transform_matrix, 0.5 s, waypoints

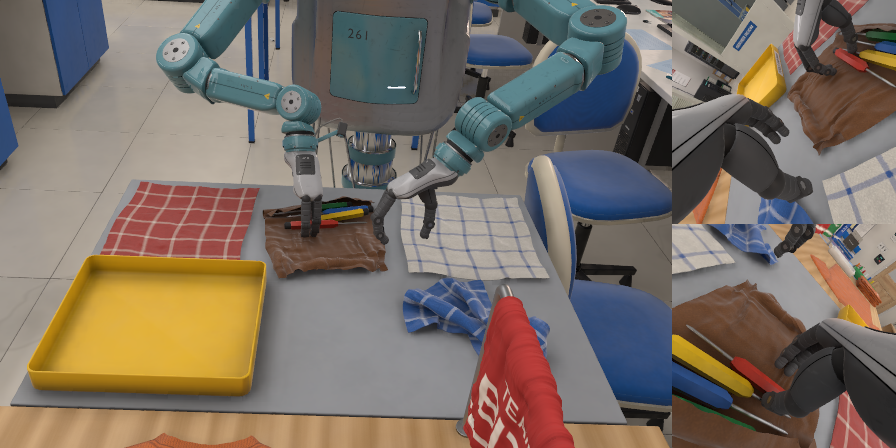R 480 -84 20, -1 0 -100, 97 24 -1, 34, tips 14 22 125, 21 70 125, 4 71 125. L 567 93 83, 15 0 -99, -37 93 -6, 61, tips 15 -9 124, 21 -85 125, 4 -85 125. Base. Camera 1446 62 685, -82 -8 -56, -13 99 5
right matrix: -0.245 0.970 -0.009 0.480 0.970 0.245 0.001 -0.084 0.003 -0.009 -1.000 0.020; gripper: 0.034; thumb: 0.014 0.022 0.125; index: 0.021 0.070 0.125; middle: 0.004 0.071 0.125
left matrix: -0.917 -0.371 0.148 0.567 -0.376 0.927 -0.005 0.093 -0.135 -0.060 -0.989 0.083; gripper: 0.061; thumb: 0.015 -0.009 0.124; index: 0.021 -0.085 0.125; middle: 0.004 -0.085 0.125
base: 0.000 0.000 0.000

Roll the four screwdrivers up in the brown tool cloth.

right matrix: -0.244 0.970 -0.005 0.488 0.970 0.244 0.001 -0.084 0.003 -0.005 -1.000 0.018; gripper: 0.030; thumb: 0.016 0.025 0.124; index: 0.021 0.071 0.125
